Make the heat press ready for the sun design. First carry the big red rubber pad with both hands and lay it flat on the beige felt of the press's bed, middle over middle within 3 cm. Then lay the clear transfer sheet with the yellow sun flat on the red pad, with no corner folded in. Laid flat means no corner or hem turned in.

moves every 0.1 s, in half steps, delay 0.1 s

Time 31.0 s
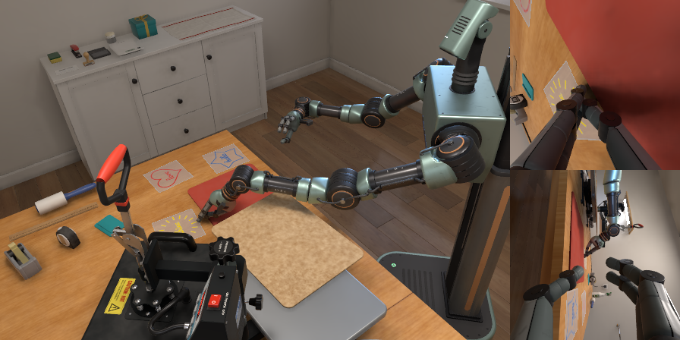C538 R507747619458500409500400500031t500475646i512524647m488524647e601738635 L436765527440579512577561485000t500479642i512478658m488480657e548718499

Lt500483488m500520495
L504500499t500486490i500512498m500522494
L508502500t500486490i500510499m500524493
L515504505500500497500t500486491i500509499m500525493
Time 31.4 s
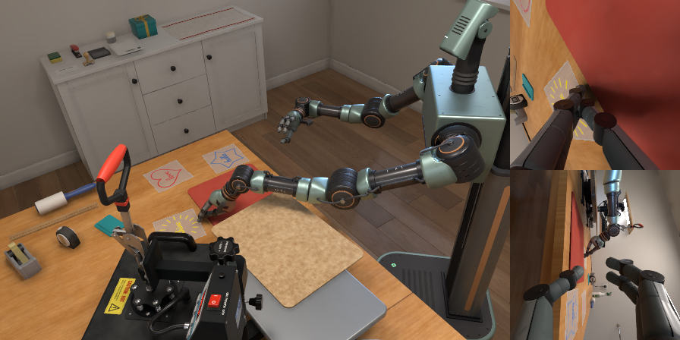C538 R507747619458500409500400500031t500475646i512524647m488524647e601738635 L436765527440579512577561485000t500477642i512478658m488481656e548718499

L524504511499500496500m500526492
L532504517499500493500t500487491i500514498m500527492
L537502520499500490500t500488492m500528492
L541504524499500487500m500529491
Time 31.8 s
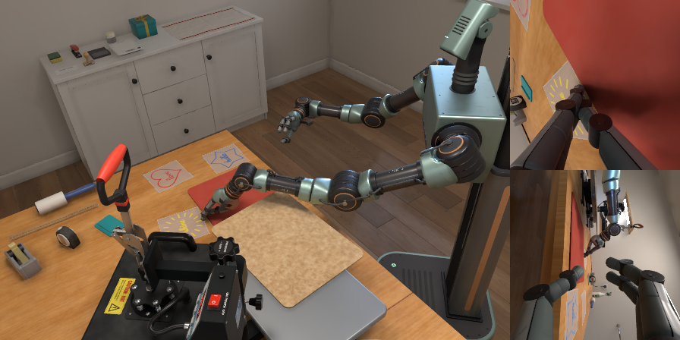C538 R507747619458500409500400500031t500475646i512524647m488524647e601738635 L439765529441580512578560484000t500477642i512475658m488483656e551722500

L544504527498500489500m500530491
L547504528498500489500i500516498m500517497
L548502529499500487500m500513498
L545502529498502486500m500510499
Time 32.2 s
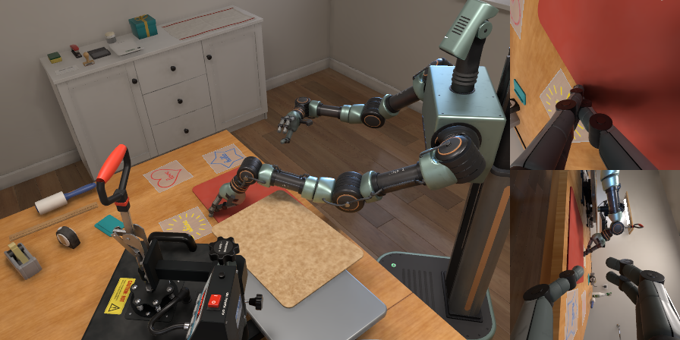C538 R507747619458500409500400500031t500475646i512524647m488524647e601738635 L446765533446583510582555484000t500477643i512475658m488482657e554725503

L544502527496502487500t500489492i500516497m500510499
L543500526498502489500i500516496
L541502524499500487500t500489493m500511499
L539502524499500487500i500513497m500513498
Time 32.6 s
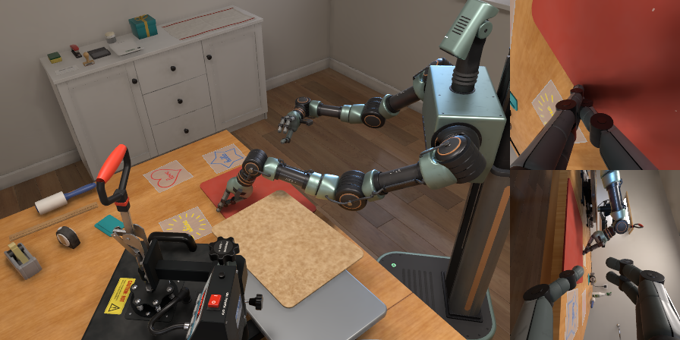C538 R507747619458500409500400500031t500475646i512524647m488524647e601738635 L454764538452587509585549483000t500477643i512476658m488476658e557727507

L530504518i500508498
L522504512499502493500t500491493i500509498
Lt500491494i500508499
Lt500491493i500510499
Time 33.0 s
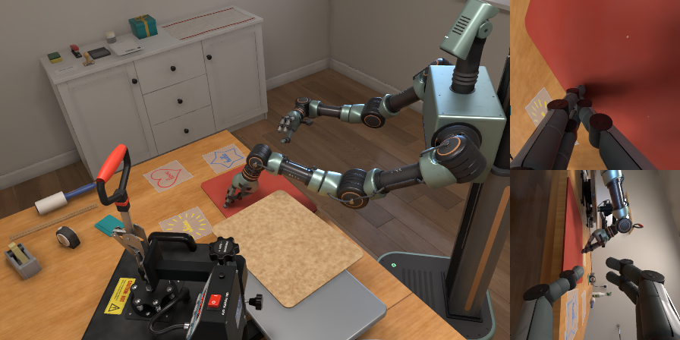C538 R507747619458500409500400500031t500475646i512524647m488524647e601738635 L459764542456589509588545483000t500477642i512477657m488475658e558728509

L506504500t500491494i500508500m500514497
Lm500514497
L501496499500500500500i500507500m500513497
L499488499t500491494m500512496
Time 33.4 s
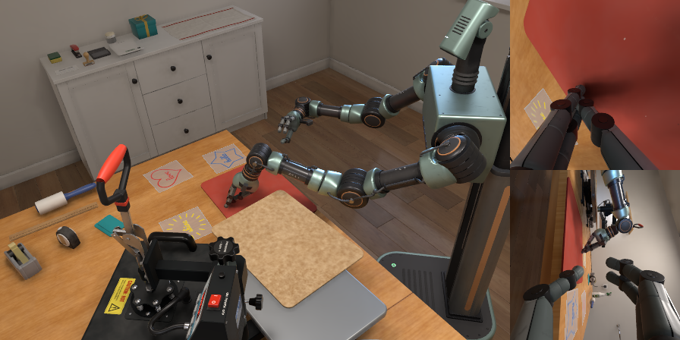C538 R507747619458500409500400500031t500475646i512524647m488524647e601738635 L460764542457590509588544483000t500478643i512477657m488476658e558728510

L493480501501500501500i500506499
L467480503502502509500t500492494i500510499m500509498
L442490505505504517500i500511499m500507499
L432506505505506520500t500492495i500512499
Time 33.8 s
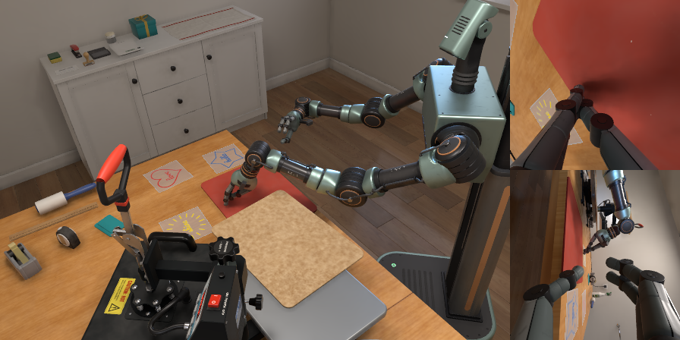C538 R507747619458500409500400500031t500475646i512524647m488524647e601738635 L457761542454589509587546483000t500477643i512476658m488481656e557726510

L442518505503504519500t500490493i500510499m500507499
L462518503502502514500t500490494m500511498
L482512501t500491494i500509499m500506500
L494504500501502504500t500492494m500510499
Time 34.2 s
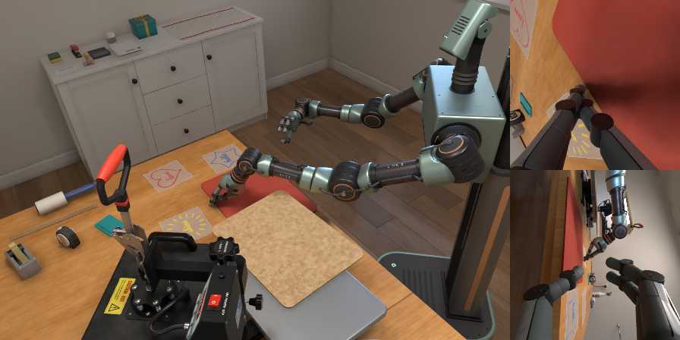C538 R507747619458500409500400500031t500475646i512524647m488524647e601738635 L445764544445582513580557482000t500477643i512477658m488481656e552719508

Lt500492495m500506500
Lt500492494
L501496499t500491493
Lt500492493m500506499
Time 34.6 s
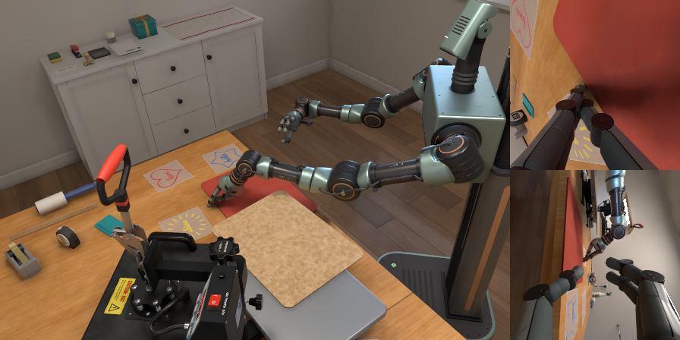C538 R507747619458500409500400500031t500475646i512524647m488524647e601738635 L443765544443581513579558481000t500478643i512477658m488479657e551718508

Lt500491492m500508499
Lt500490491i500509499
L503502497t500490491m500506499
L503508497t500490490m500502500
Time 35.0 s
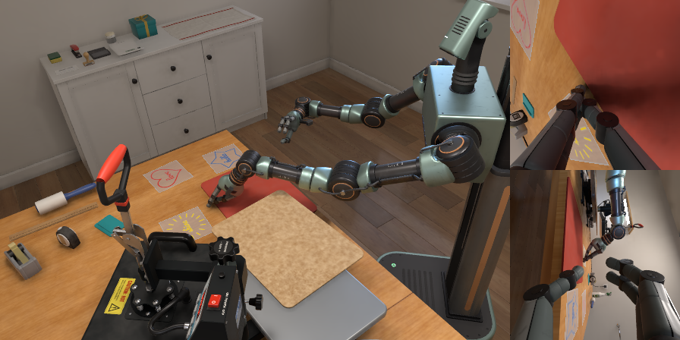C538 R507747619458500409500400500031t500475646i512524647m488524647e601738635 L443764544443581513579558481000t500479642i512478658m488480657e551718508

L502510496t500488489
L502510496t500485486
L503496497t500489490m500504500
Lt500488488m500505499
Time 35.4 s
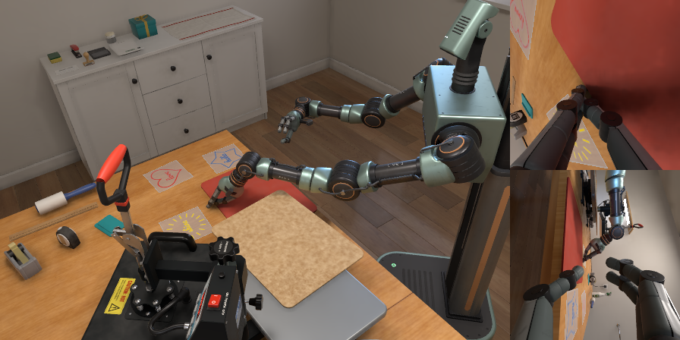C538 R507747619458500409500400500031t500475646i512524647m488524647e601738635 L443766544443581514579559481000t500479641i512478658m488478658e551718508

Lt500490489
Lt500488488m500503500
L504498499t500487487m500505500
Lt500487487m500505500
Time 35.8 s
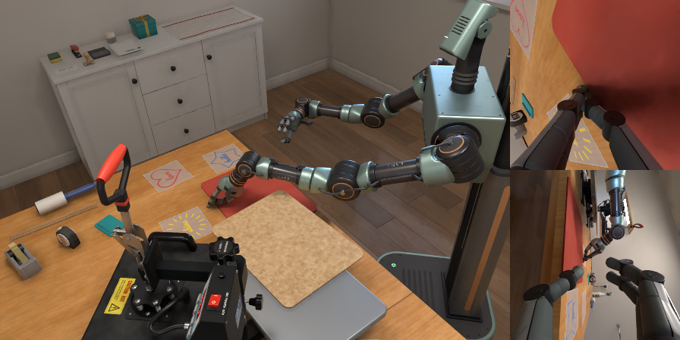C538 R507747619458500409500400500031t500475646i512524647m488524647e601738635 L443765544443581513579558481000t500481641i512480658m488481657e551718508

L504502499t500489488m500506499
L504510499t500487487m500506499
L508516500t500486487
L520518507t500484485
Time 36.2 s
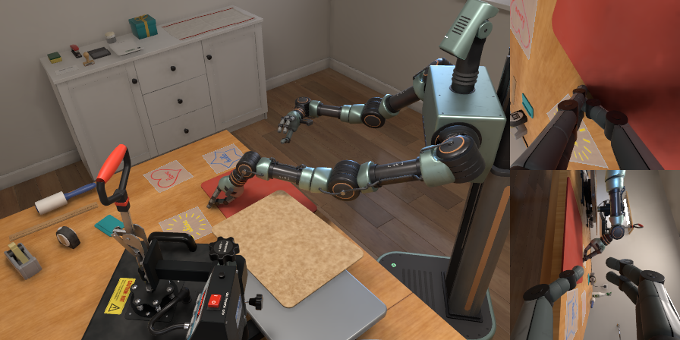C538 R507747619458500409500400500031t500475646i512524647m488524647e601738635 L443766544443581513579559481000t500482640i512481657m488481657e551718508

L528518513t500486487m500505499
L536516519t500486488
L540516523t500488489i500509499m500507499
L543516523t500488490i500512498
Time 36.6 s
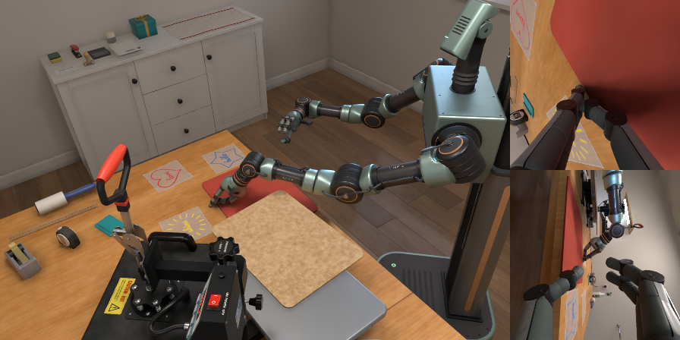C538 R507747619458500409500400500031t500475646i512524647m488524647e601737635 L446766545441580513578560482000t500480639i512477658m488479657e554722509

L542516522i500514498m500508499
R501498499 L540518520i500516497m500511498
L537518520t500488490i500517496m500513498
L532518517500500494500t500487490i500518495m500515498
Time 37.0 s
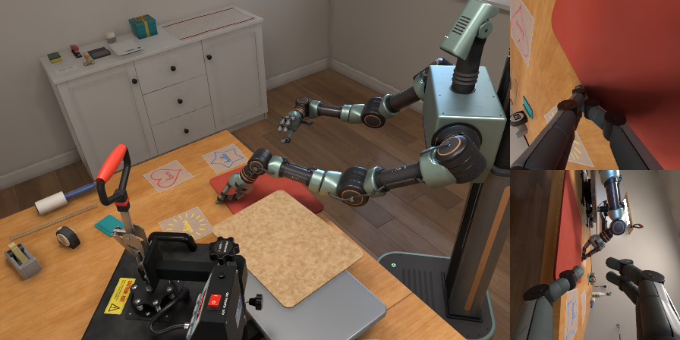C538 R507747619458500409500400500031t500475646i512524647m488524647e601738635 L452766549441580513578560482000t500480640i512477658m488479657e560728512

L526520511t500488491i500519494
L519518509i500519493m500517497
L515518505t500488491i500522493m500521495
Lt500489492m500523494
